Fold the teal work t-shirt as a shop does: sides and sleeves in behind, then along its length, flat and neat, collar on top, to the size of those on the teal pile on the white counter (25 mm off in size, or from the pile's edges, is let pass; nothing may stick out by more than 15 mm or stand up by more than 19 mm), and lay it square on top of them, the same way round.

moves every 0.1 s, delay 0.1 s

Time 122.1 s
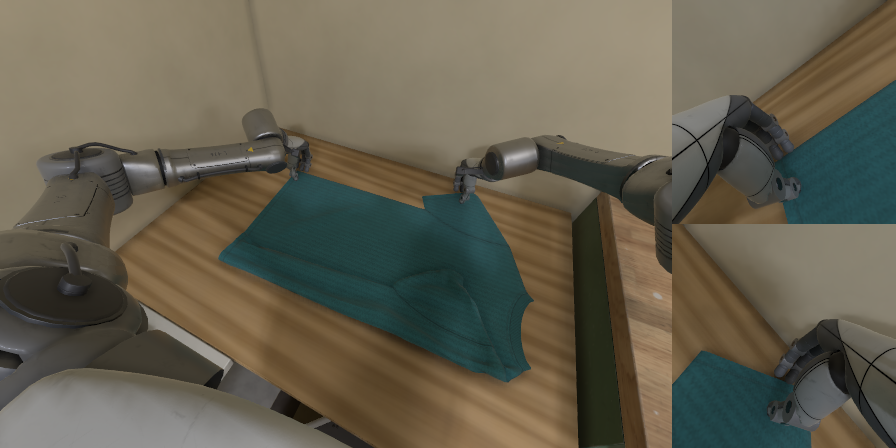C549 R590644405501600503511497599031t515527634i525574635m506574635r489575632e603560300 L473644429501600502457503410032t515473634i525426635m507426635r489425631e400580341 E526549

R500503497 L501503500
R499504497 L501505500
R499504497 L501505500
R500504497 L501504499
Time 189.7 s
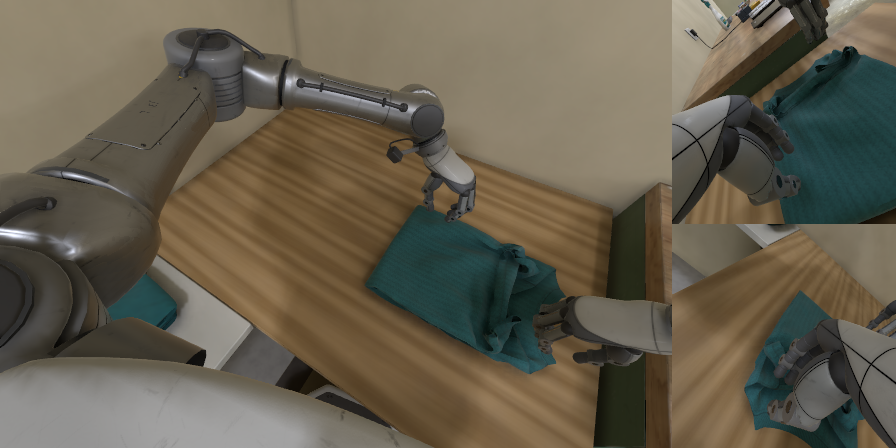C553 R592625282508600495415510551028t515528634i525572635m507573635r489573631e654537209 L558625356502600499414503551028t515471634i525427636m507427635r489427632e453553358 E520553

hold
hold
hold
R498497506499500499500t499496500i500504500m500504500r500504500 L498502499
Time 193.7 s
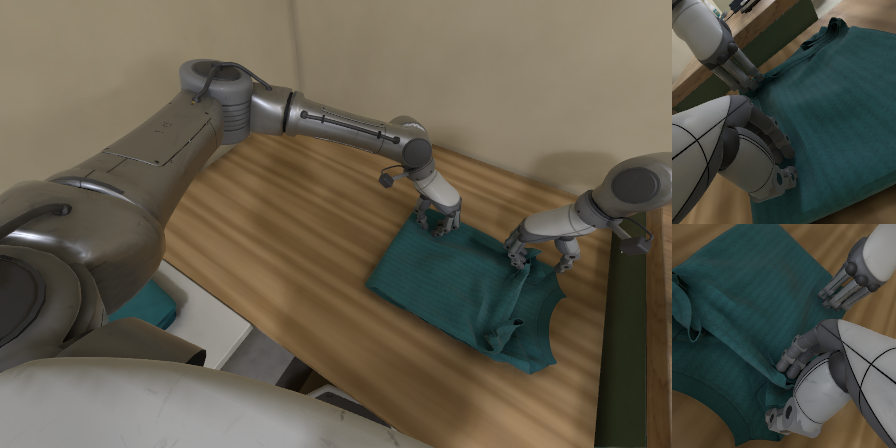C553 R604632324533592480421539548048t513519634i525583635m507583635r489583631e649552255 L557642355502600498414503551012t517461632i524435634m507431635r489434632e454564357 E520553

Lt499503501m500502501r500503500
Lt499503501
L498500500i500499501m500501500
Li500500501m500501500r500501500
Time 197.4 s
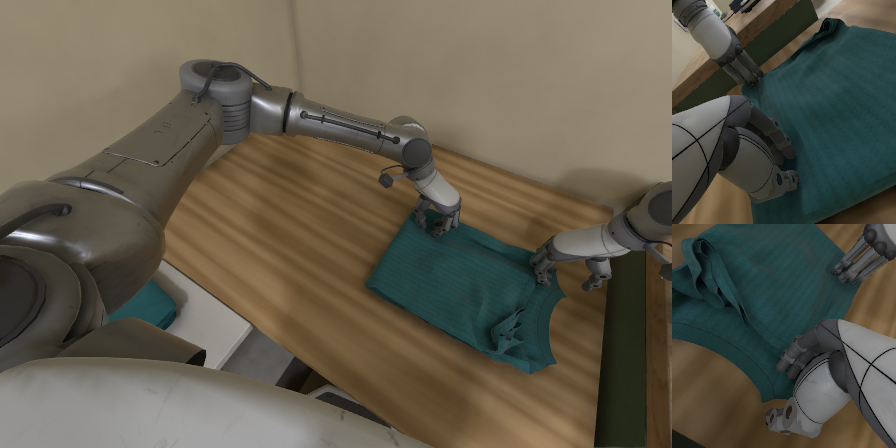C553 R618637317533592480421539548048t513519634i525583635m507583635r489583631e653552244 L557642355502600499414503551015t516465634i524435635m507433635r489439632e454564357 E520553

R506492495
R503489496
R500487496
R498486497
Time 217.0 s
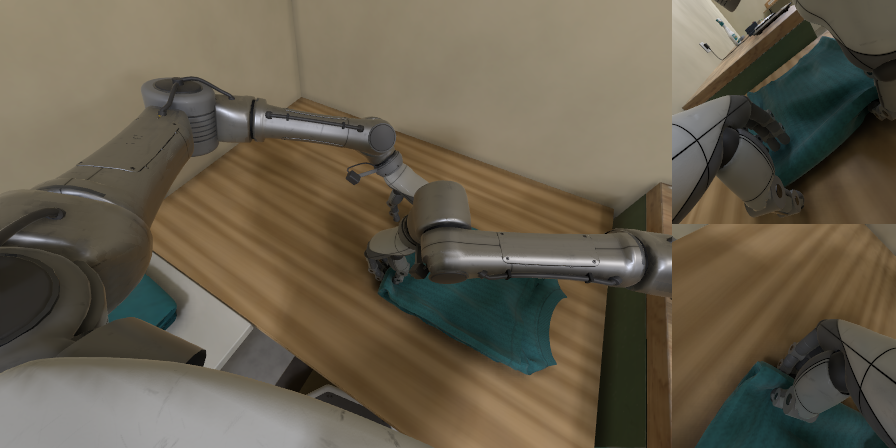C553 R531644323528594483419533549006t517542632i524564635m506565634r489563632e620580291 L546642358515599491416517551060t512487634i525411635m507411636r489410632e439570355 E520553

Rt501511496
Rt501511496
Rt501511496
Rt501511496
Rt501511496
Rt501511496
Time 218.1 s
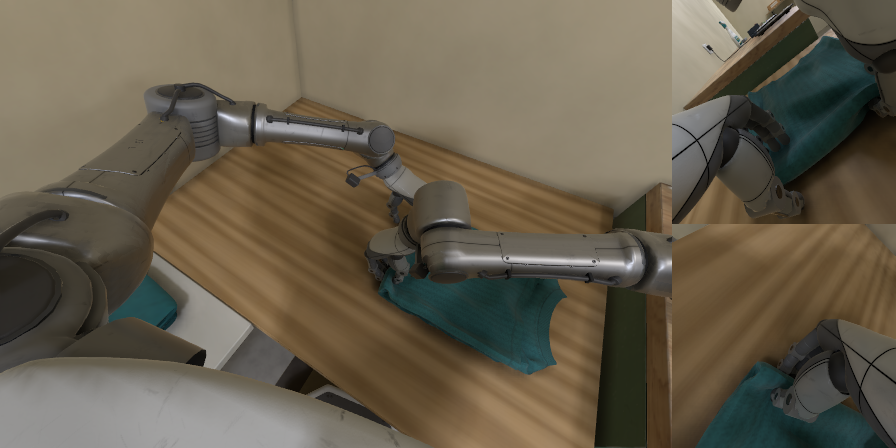C553 R531644323528594483419533549006t517542632i524564635m506565634r489563632e620580291 L547643359518598490416521550059t512488634i525413635m507413636r489413632e439572355 E520553

Rt501511496 L503503496t501483499i500507500m500504499r500504500
Rt501511496 L503503496498500497500t501486499r500503500
Rt501511496 Lt501485498i500509499m500506499r500504500
Rt501511496 L502501497499500497500t500488497i500509498m500507499r500506500
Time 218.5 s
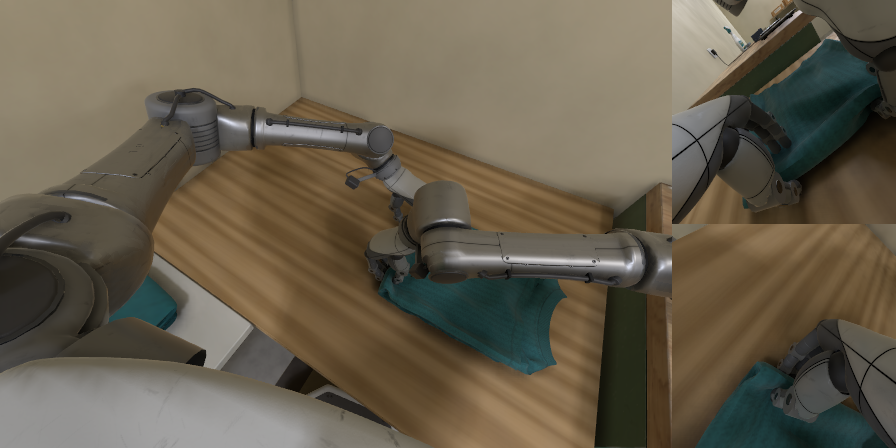C553 R531644323528594483419533549006t517542632i524564635m506565634r489563632e620580291 L548643358520597488417524550039t515473633i524420635m507417635r489418632e438575354 E520553

Rt501511496 L502500497499500497500t500490498i500508499m500507500r500506500
Rt501511496 L502499497498500498500t500493498i500506499m500506499r500506500
Rt501511496 L502499498498500498500t499498500i500503500m500504500r500505500
Rt501511496 L501500498499500497500t499498500i500503500m500504500r500504500
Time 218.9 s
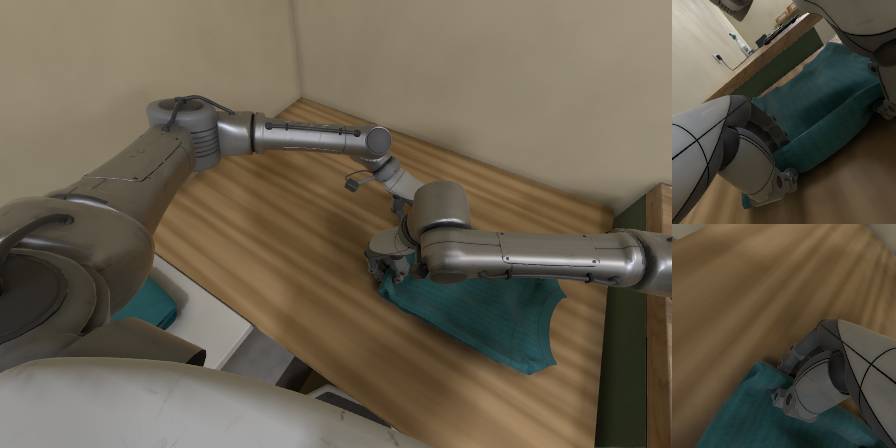C553 R531643323528594483419533549006t517542632i524564635m506565634r489563632e620580291 L549644357524596486417528549019t517462631i525429634m507425634r489425632e438577353 E520553

Rt501511496 L501500498499500497500t499502501i500501500r500503500
Rt501511496 L501500498498500498500t499497500i499504500m500503500r500503500
Rt501511496 L502499498498500497500t499499501i500502500r500503500
Rt501511496 Lt499501501i500501500
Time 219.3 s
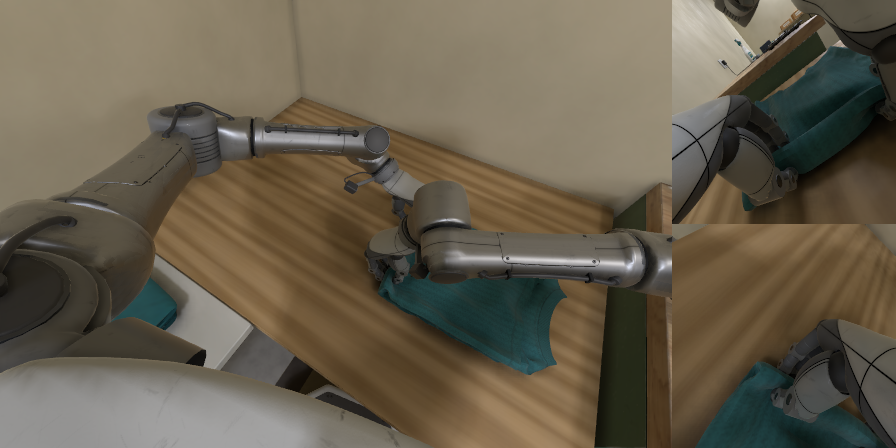C553 R531644323528594483419533549006t517542632i524564635m506565634r489563632e620580291 L549644356527595483419532549016t517462631i524431634m507428634r489429632e437580352 E520553

Rt501511496 Lt499503501r500503500
Rt501511496 Lt499503501i500499501m500501501
Rt501511496 L500500499t499503501
Rt501511496 Lt499503501i500499501
Rt501511496 Lr500502500
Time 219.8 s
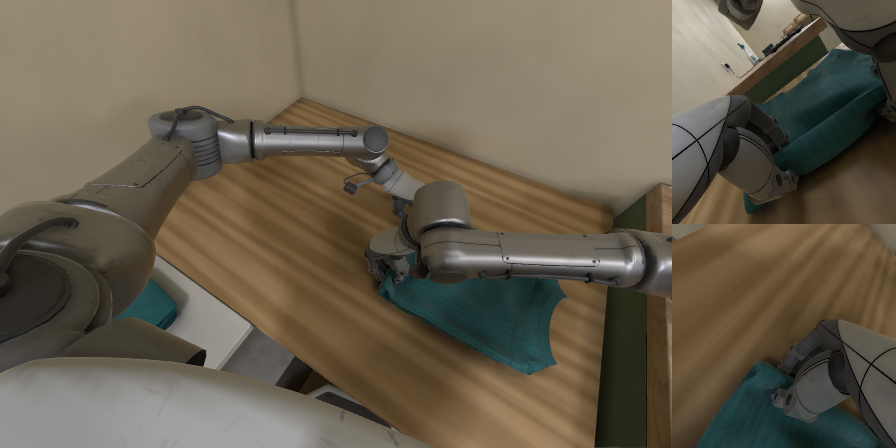C553 R531644323528594483419533549006t517542632i524564635m506565634r489563632e620580291 L549644356529594483419533548019t516465633i524430635m507429635r489434632e437580352 E520553

Rt501511496
Rt501511496 L501500498499500499500t499503501r499500500
Rt501511496 L502500498499500498500t499504501r500496500
Rt501511496 L502500498499500498500t499504501
Rt501511496 L502501498499500498500t500502501i500501500m500501500r500499500
Rt501511496 L503501497499501498500t500499500r500503500e503505498
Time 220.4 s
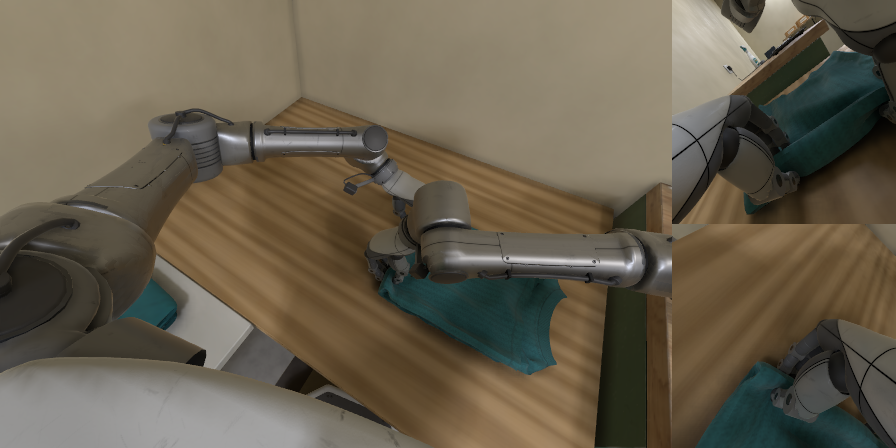C553 R531644323528594483419533549006t517542632i524564635m506565634r489563632e620580291 L550643356531593482420536548021t516467634i524430635m506430635r489430632e437582352 E520553

Rt501511496 L503501497499501497500t500493498i500505498m500502499r500504500e505505499
Rt501511496 L502501498499500498500t501486496i499508497m500504498r500504500e503504499
Rt501511496 Lt501486496i499508498m500504499e502504499
Rt501511496 Lt500490497
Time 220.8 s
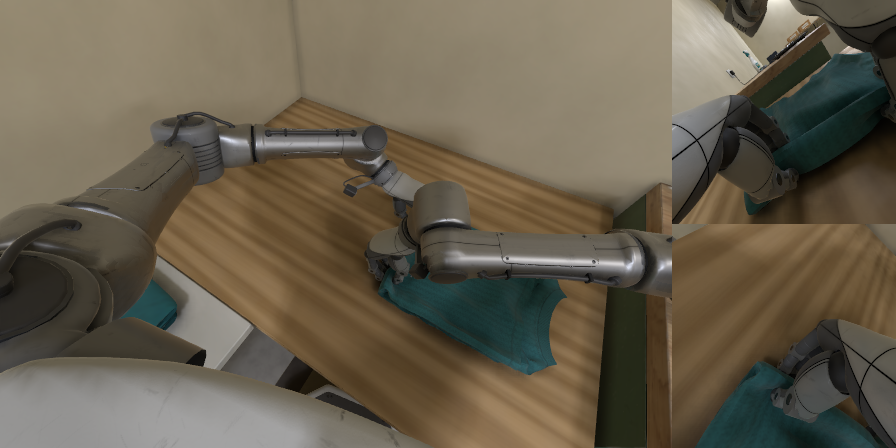C553 R531644323528594483419533549006t517542632i524564635m506565634r489563632e620580291 L551644356533592480421539548009t517459632i524435633m506433634r489435632e437583351 E520553

Rt501511496 Lt500493498i500505499m500502500
Rt501511496 Lt500493498i500506499m500503500r500502499
Rt501511496 Lt500492497m500503499
Rt501511496 Lt500491497i499506498m500503499r500502500
Rt501511496 L500499498t500491497i499506498m500503499r500502500
Rt501511496 Lt500491497
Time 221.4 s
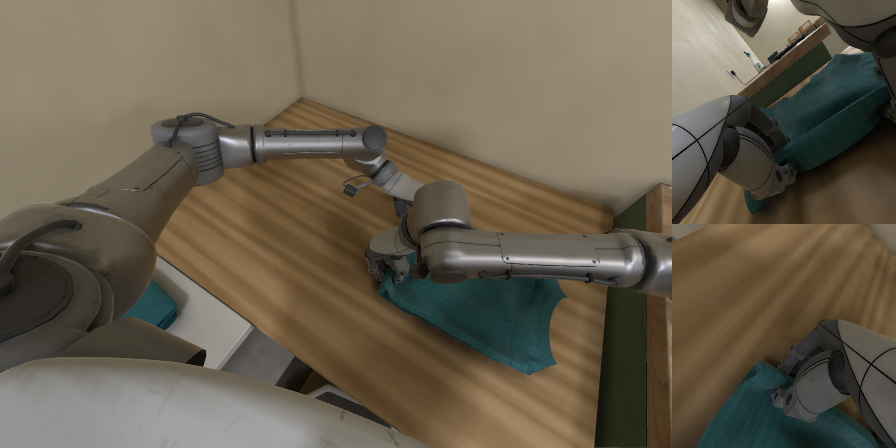C553 R531644323528594483419533549006t517542632i524564635m506565634r489563632e620580291 L551643355534592480421539548005t517458632i524437634m507435634r489437632e437583351 E520553

Rt501511496 L500499499t500491497
Rt501511496 Lt500490497m500503499
Rt501511496 Lt500490497r500501500
Rt501511496 Lt500490497i499507498
Rt501511496 Lt500490497m499504499r500502500
Rt501511496 Lt500490496
Rt501511496 Lt500489496
Rt501511496 Lt500489496i499508498m500504499
Rt501511496 Lt500489496
Rt501511496 L501499499t500489496r500502500
Rt501511496 L502499498t501488496
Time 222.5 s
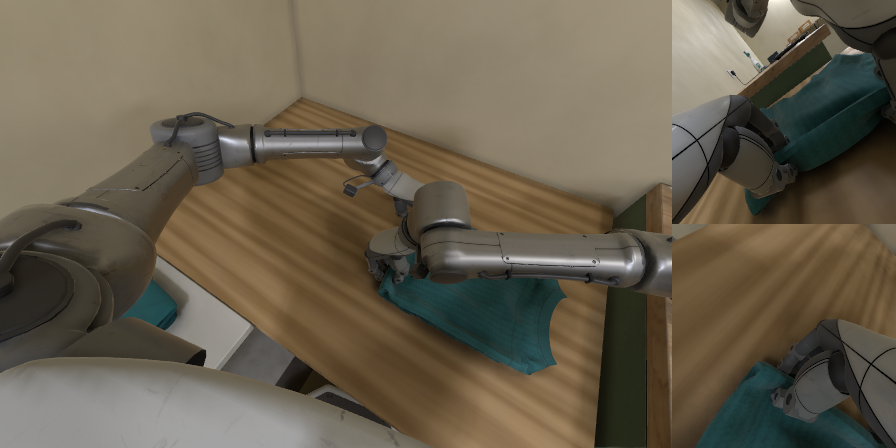C553 R531644323528594483419533549006t517542632i524564635m506565634r489563632e620580291 L551643355533592480421539548005t517458633i524437635m506436635r489439632e437583351 E520553

Rt501511496 Lt501488496m500504498
Rt501511496 L501500499t501488496i500508497
Rt501511496 Lt501488496
Rt501511496 Lt501488496m500504499
Rt501511496 Lt501488496
Rt501511496 Lt501487495
Rt501511496 Lt501487495i498508497m500505498r500502499
Rt501511496 Lt501487495
Rt501511496 Lt501487495
Rt501511496 Lt501487495
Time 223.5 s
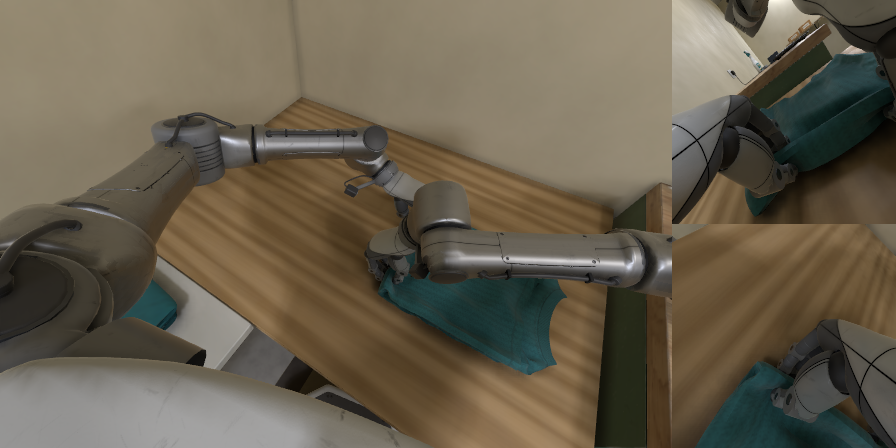C553 R531644323528594483419533549006t517542632i524564635m506565634r489563632e620580291 L551643355533592480421539548004t517458633i524438635m507437635r489441632e438583352 E520553

Rt501511496 Lt501487495
Rt501511496 Lt501487495
Rt501511496 Lt501487495
Rt501511496 Lt501487495
Rt501511496 Lt501487495
Rt501511496 Lt501487495
Rt501511496 Lt501487495
Rt501511496 Lt501487495
Rt501511496 Lt501487495
Rt501511496 Lt501487495
Rt501511496 Lt501487495
Rt501511496 Lt501487495
Rt501511496 Lt501487495
Rt501511496 Lt501487495
Rt501511496 Lt501487495
Rt501511496 Lt501487495
Rt501511496 Lt501487495
Rt501511496 Lt501487495
Rt501511496 Lt501487495
Rt501511496 Lt501487495
Rt501511496 Lt501487495
Rt501511496 Lt501487495
Rt501511496 Lt501487495
Rt501511496 Lt501487495
Rt501511496 Lt501487495
Rt501511496 Lt501487495
Rt501511496 Lt501487495
Rt501511496 Lt501487495
Rt501511496 Lt501487495
Rt501511496 Lt501487495
Rt501511496 Lt501487495
Rt501511496 Lt501487495
Rt501511496 Lt501487495
Rt501511496 Lt501487495
Rt501511496 Lt501487495
Rt501511496 Lt501487495
Rt501511496 Lt501487495
Rt501511496 Lt501487495
Rt501511496 Lt501487495
Rt501511496 Lt501487495
Rt501511496 Lt501487495
Rt501511496 Lt501487495
Rt501511496 Lt501487495
Rt501511496 Lt501487495
Rt501511496 Lt501487495
R500498499t501511496 L500497499t501487495
R500493499t501511496 L500493499500500501500t501487495
R500489499501500501500t501511496 L500489499501500502500t501487495
R500486499t501511496 L500486499502500502500t501487495
R500484499501500501500t501511496 L501484499502500503500t501487495
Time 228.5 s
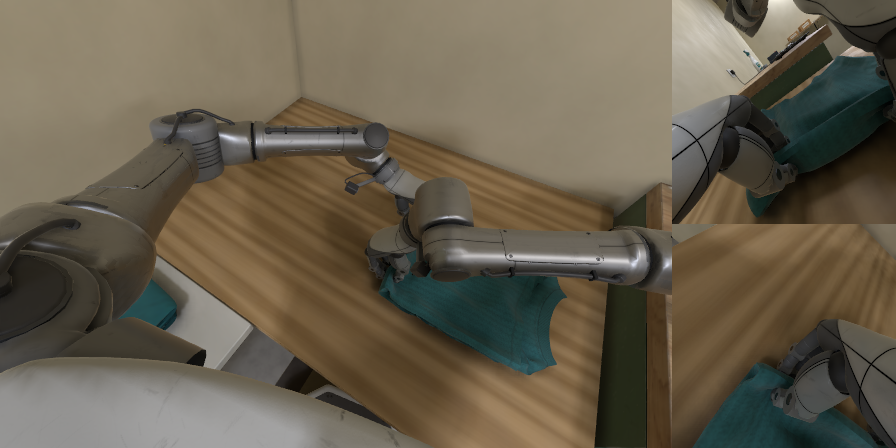C553 R531641323528595484419532549005t517543632i524563635m506565634r489562632e620578291 L551641355532593480421538548004t517458633i524438635m507437635r489441631e437581352 E520553

R501483499501500502500t501511496 L500483499502500503500t501487495
R501482498t501511496i499493497 L500481499502500503500t501487495
R500481498501500502500t501511496 L501481499502500503500t501487495e503481505
R500480499502500502500t501511496 L501480499502500503500t501487495e504480505
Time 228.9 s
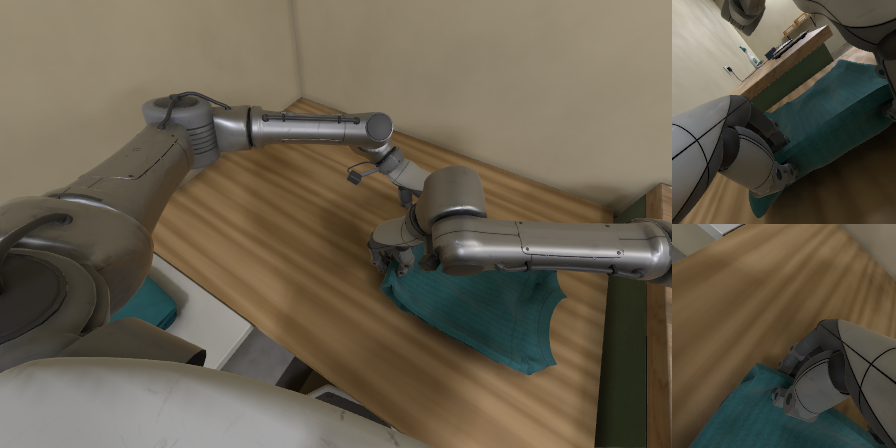C553 R531634323526595485418530549005t517543632i524563635m506565634r489562632e622574290 L551634356528594483419533549004t517458633i524438635m507437635r489441631e437574354 E520553

R500480499502500503500t501511496 L500479499502500504500t501487495e503482504
R500480499501500503500t501511496 L500479499502500504500t501487495e505482504
R500480499501500503500t500511496 L501480499502500503500t501487495e506481504
R500480499502500503500t500511496 L500481499502500503500t501487495e505483503
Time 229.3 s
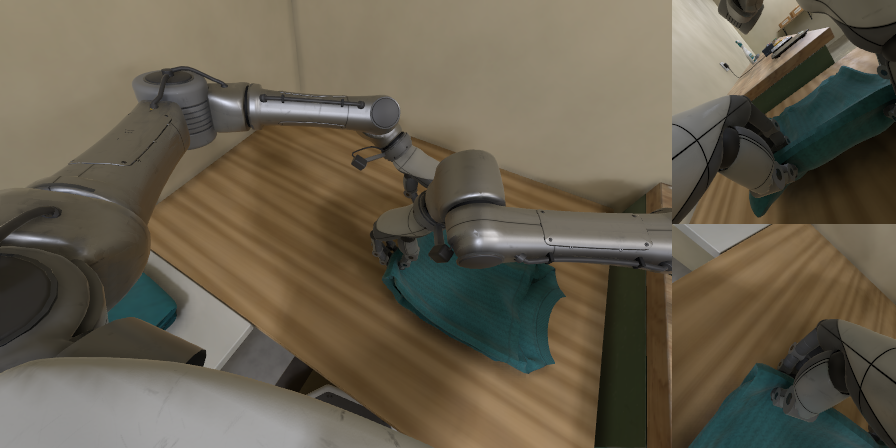C553 R531625323521597487417525550005t517543632i524563634m506565634r489562632e625569289 L551625356523596486417526550004t517458633i524438635m507437635r489441631e438563357 E520553

R500482499t500511496 L500481499502500503500t501487495
R500483499501500502500t500511496 L500482499502500503500t501487495
R500484499501501502500t500511496 L500484498502500503500t501487495
R500486499501501502500t500511496 L500486499502500503500t501487495
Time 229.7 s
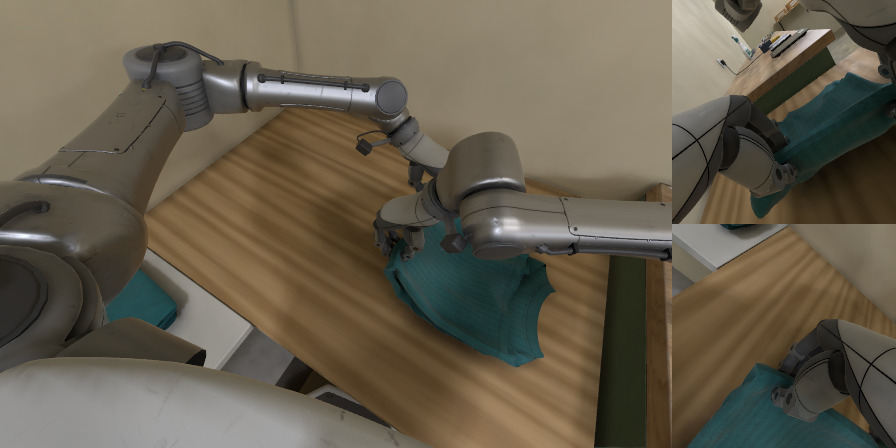C553 R531617323518598490416521550005t517543632i524563634m506565634r489562632e627565288 L551617356518598489416521550004t517458633i524438635m507437635r489441631e439556357 E520553

R500487499501500502500t500511496 L500488499t501487495
R499491499t500511496 L500490499501500501500t501487495
R499496499t500511496 Lt501487495
Rt500511496 L499499499500500501500t501487495
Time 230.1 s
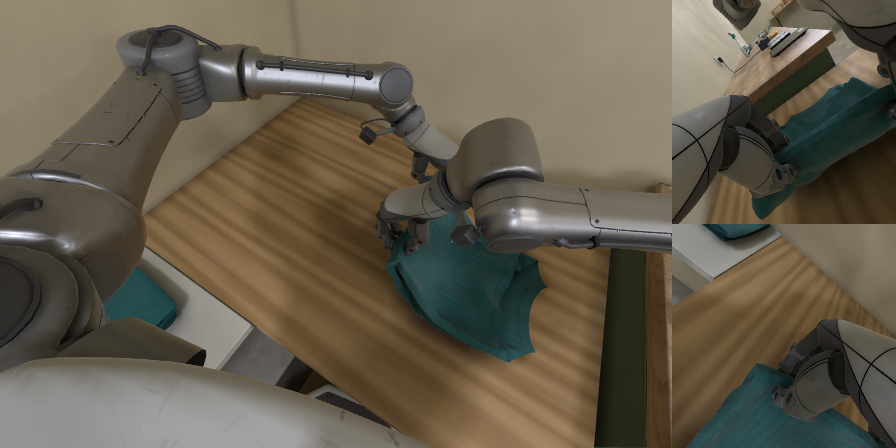C553 R530613323516598491416518551005t517543632i524563634m506565634r489562632e628563288 L551613356516598491416518551004t517458633i524438635m507437635r489441631e439553358 E520553

R500499499t500511496 Lt501487495
Rt500511496 L500499499t501487495
Rt500511496 Lt501487495
Rt500511496 Lt501487495
Rt500511496 Lt501487495
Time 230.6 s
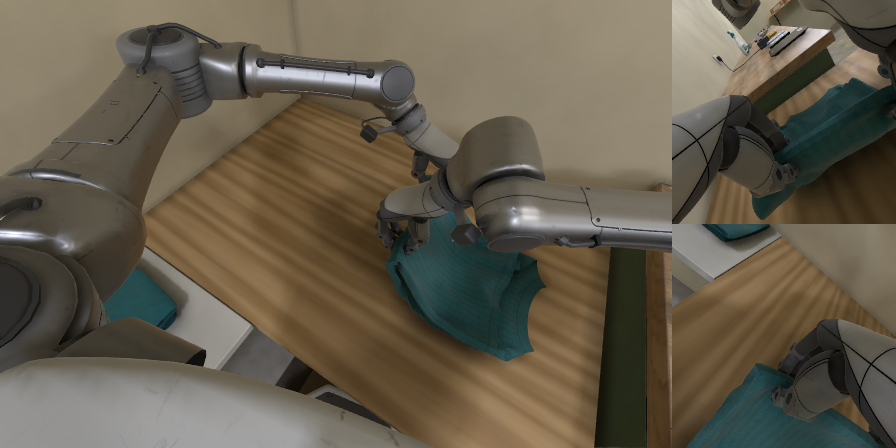C553 R531613323516598491416518551005t517543632i524563634m506565634r489562632e628563288 L551613356515598491416518551004t517458633i524438635m507437635r489441631e440553358 E520553

R499499499501500500500t500511496 Lt501487495
R500496499501500501500t500511496 L500495499t501487495
R500490498t500511496 L500490499501500501500t501487495
R500485498501500502500t500511496 L500485498t501487495
R500483499501500502500t500511496 L500482498502500502500t501487495e504487501
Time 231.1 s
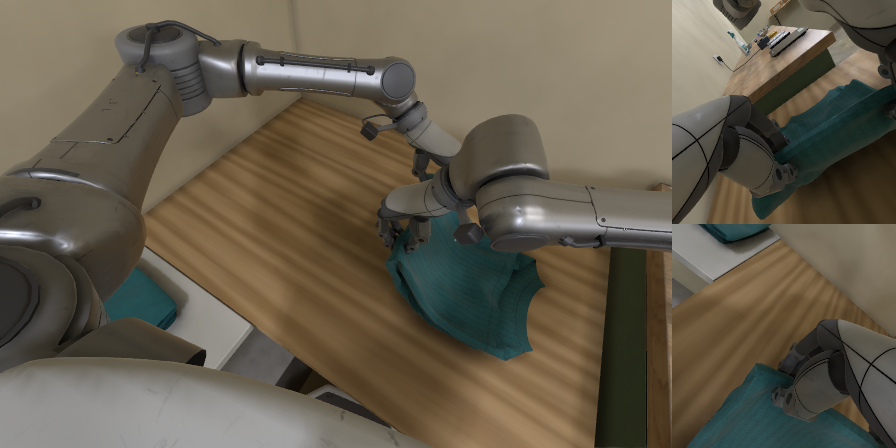C553 R531610323514599492416517551005t517543632i524563634m506565634r489562632e629561287 L551611356514599491415517551004t517458633i524438635m507437635r489441631e440551358 E520553

R500481499501500502500t500511496e501494499 L500481499502500503500t501487495e506484500
R500479499502500502500t500511496e504486498 L500479499t501487495e506483501
R500478498502500503500t500511496 L500478499501500502500t501487495e505486500
R500476498502500503500t500511496 L500475499502500503500t501487495
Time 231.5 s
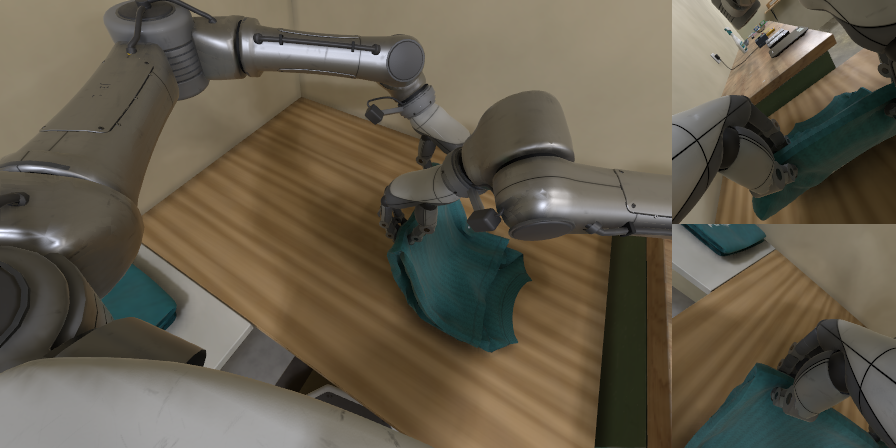C553 R531602323511599494415513551005t517543632i524563634m506565634r489562632e631556286 L551602356511599493415513551004t517458633i524438635m507437635r489441631e441543357 E520553

R500476499501500503500t500511496 L500475498502500503500t501487495
R500475499501500503500t500511496 L500475498502500503500t501487495
R500476499502500502500t500511496 L500476499502500503500t501487495
R500476498502500502500t500511496 L501476499501500503500t501487495
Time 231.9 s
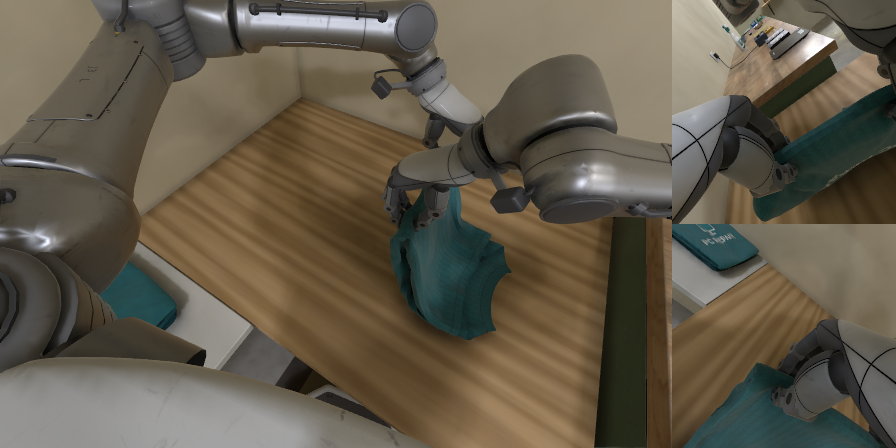C553 R531593323507600496415508552005t517543632i524563634m506565634r489562632e632551285 L551593356507600496415508551004t517458633i524438635m507437635r489441631e442538357 E520553

R500477498501500503500t500511496 L500476499501500503500t501487495e506485498
R500478499501500503500t500511496 L500477498502500503500t501487495e507484498
R499479499501500502500t500511496 L500479499502500502500t501487495e507486498
R499481499501500502500t500511496 L500481499501501502500t501487495
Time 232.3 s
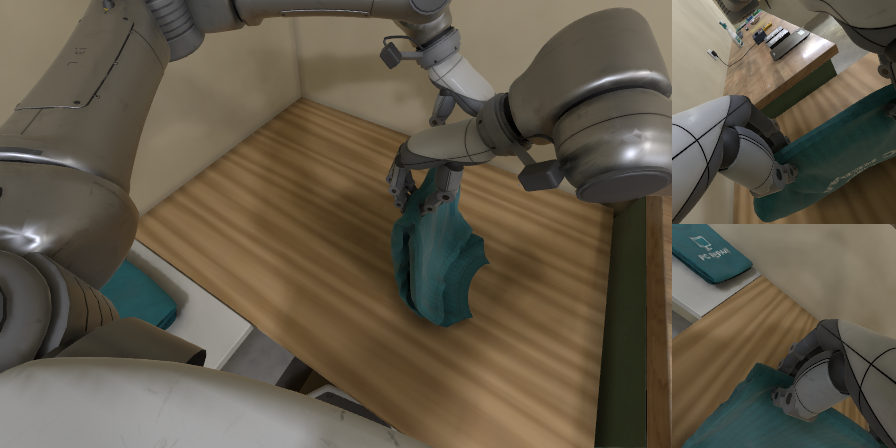C553 R531584323503600498414504552005t517543632i524563634m506565634r489562632e633546283 L551584356503600498414504551004t517458633i524438635m507437635r489441631e444531356 E520553

R500483499501500502500t500511496 L500483499501500502500t501487495
R500485499501500502500t500511496 L500485499501500502500t501487495
R499490498501500501500t500511496 L500490499501500501500t501487495
Rt500511496 Lt501487495
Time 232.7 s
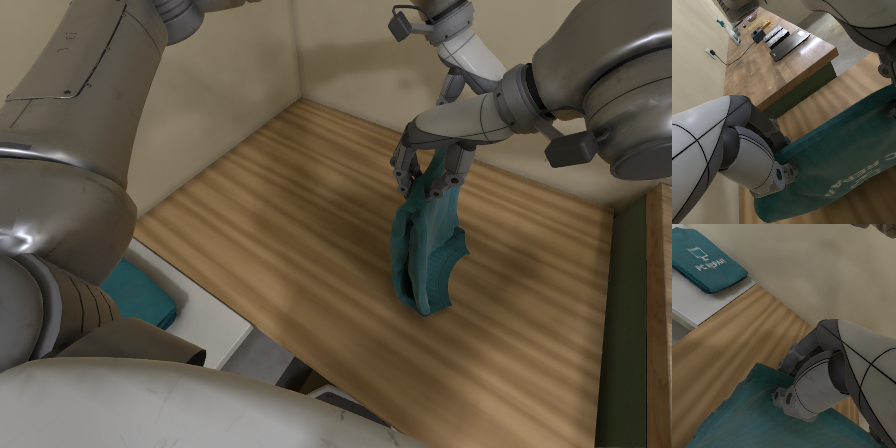C553 R531576323500600500414500552005t517543632i524563634m506565634r489562632e634541282 L551576356500600500414500552004t517458633i524438635m507437635r489441631e446525355 E520553

R499499499t500511496 Lt501487495
Rt500511496 L499499499t501487495
Rt500511496 Lt501487495
Rt500511496 Lt501487495
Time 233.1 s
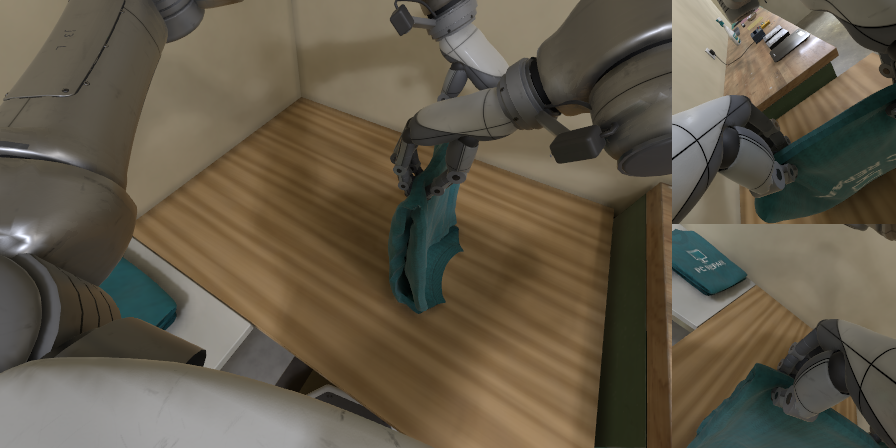C553 R531575323500600500414500552005t517543632i524563634m506565634r489562632e634541282 L552575356500600500414500552004t517458633i524438635m507437635r489441631e446525355 E520553

Rt500511496 Lt501487495
Rt500511496 L498499499t501487495
Rt500511496 Lt501487495
Rt500511496 L499499499t501487495
Rt500511496 Lt501487495
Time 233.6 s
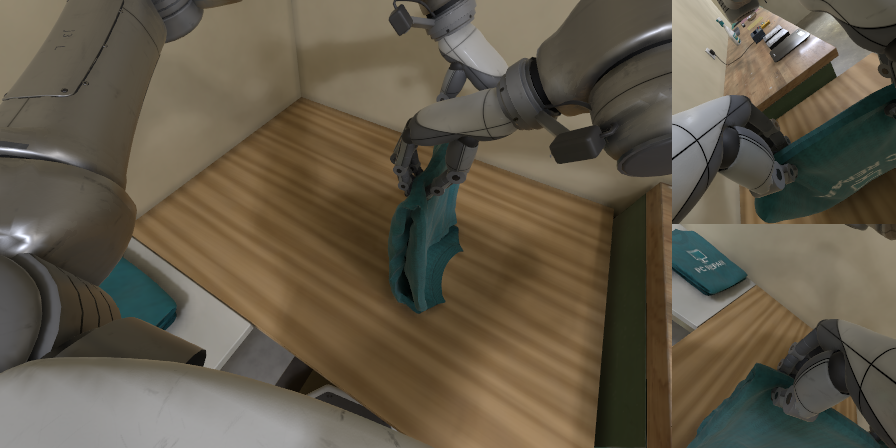C553 R531576323500600500414500552005t517543632i524563634m506565634r489562632e634541282 L551575356500600500414500552004t517458633i524438635m507437635r489441631e445525355 E520553

Rt500511496 Lt501487495
Rt500511496 Lt501487495
R500495499t500511496e500497500 L499495499t501487495e503497500
R499489499t500511496e500490500 L499488499t501487495e503490500
R499482499t500511496e500484500 L499481499t501487495e503485501
R499476498t500511496e500479500 L499476498t501487495e503481501
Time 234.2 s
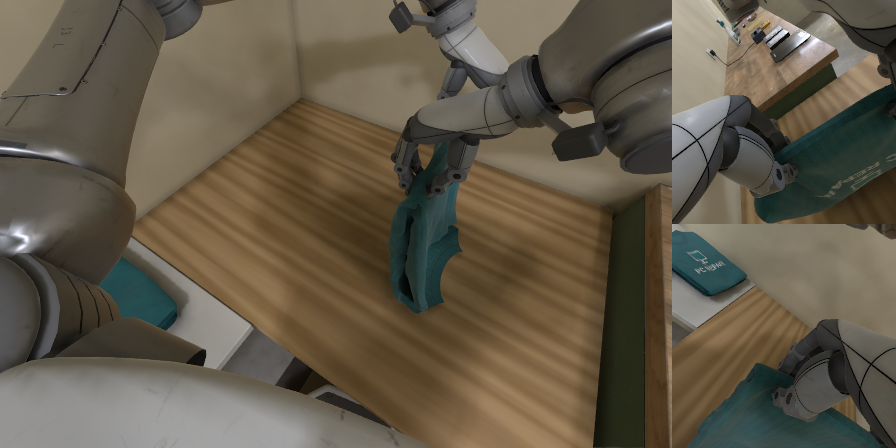C553 R531575323500600500414500552005t517543632i524563634m506565634r489562632e634541282 L551575356500600500414500552004t517458633i524438635m507437635r489441631e445524355 E520553

R499472498t500511496e500476500 L500473498t501487495e503479500
R499476499t500511496e500480500 L500477499t501487495e503481500
R500480500t500511496e500483500 L499480499t501487495e503484501
R500482500t500511496e500483500 L499481499t501487495e502483501
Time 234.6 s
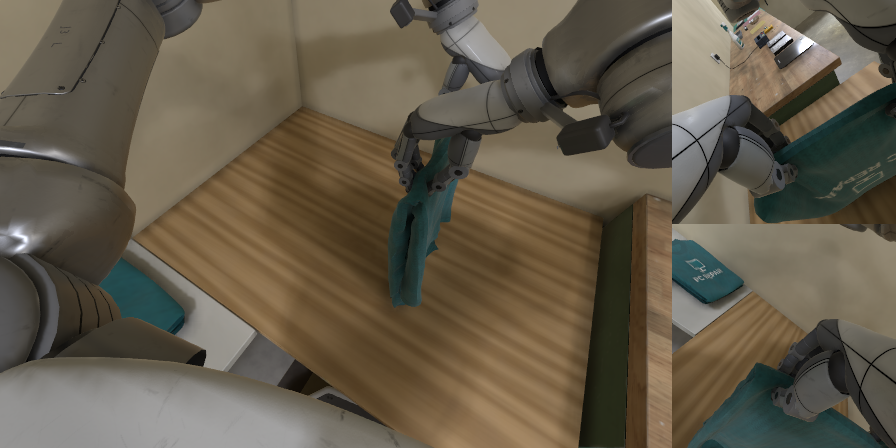C553 R531573323500600500414500552005t517543632i524563634m506565634r489562632e634539282 L551573356500600500414500552004t517458633i524438635m507437635r489441631e446523355 E520553

R499480499t500511496e500481500 L500479499t501487495e502481501
R499478498t500511496e500480500 L500477499t501487495e503480501
R499477498t500511496e500479500 L499477498t501487495e503480501
R499479498t500511496e500481500 L499479498t501487495e502481501
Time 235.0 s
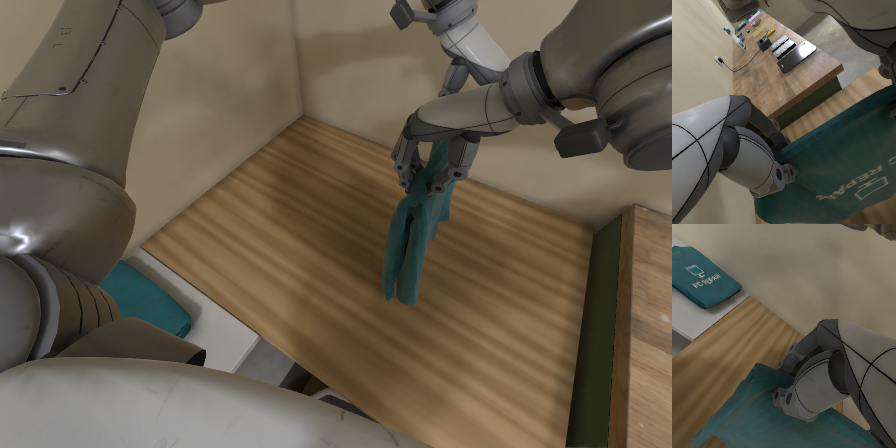C553 R531574323500600500414500552005t517543632i524563634m506565634r489562632e634539281 L551574356500600500414500552004t517458633i524438635m507437635r489441631e446523355 E520553

R499484499t500511496e500485500 L499484499t501487495e502483501
R499491499t500511496 L499492499t501487495e502491501
Rt500511496 Lt501487495
Rt500511496 Lt501487495
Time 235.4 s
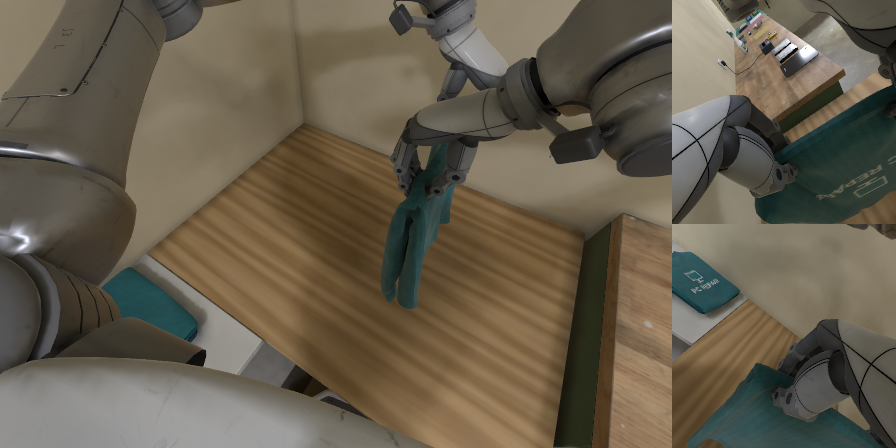C553 R531576323500600500414500552005t517543632i524563634m506565634r489562632e634541282 L551576356500600500414500552004t517458633i524438635m507437635r489441631e445525355 E520553

R500499499t500511496 Lt501487495
Rt500511496 Lt501487495
Rt500511496 Lt501487495
Rt500511496 Lt501487495
Rt500511496 Lt501487495 B500500504
